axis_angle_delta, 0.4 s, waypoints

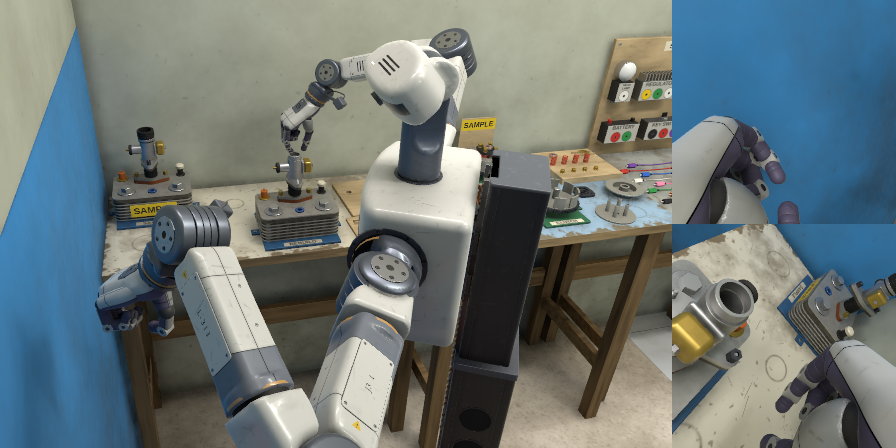R 433 -543 182, 4 -17 -98, 80 59 -8, 10, tips 15 29 125, 15 64 126, 6 43 75, -10 40 67, -21 39 60. L 376 353 292, 0 0 -100, -100 9 0, 7, tips 18 -31 107, 18 -63 108, 6 -43 74, -10 -40 66, -21 -39 60. Base. Camera -32 934 879, 20 -83 -52, -97 -25 3

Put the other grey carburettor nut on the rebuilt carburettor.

right position: -8.4 -11.8 -5.5; rotation: -0.77 -0.61 -0.19 16.4; gripper: 1.0; thumb: 0.0 0.0 0.0; index: 0.0 0.0 0.0; middle: 0.0 0.0 -0.1; ring: 0.0 0.0 -0.1; little: 0.0 0.0 0.0
left position: 0.0 -0.1 0.1; thumb: 0.0 0.0 0.0; index: 0.0 0.0 0.0; middle: 0.0 0.0 0.0; ring: 0.0 0.0 -0.1; little: 0.0 0.0 -0.1
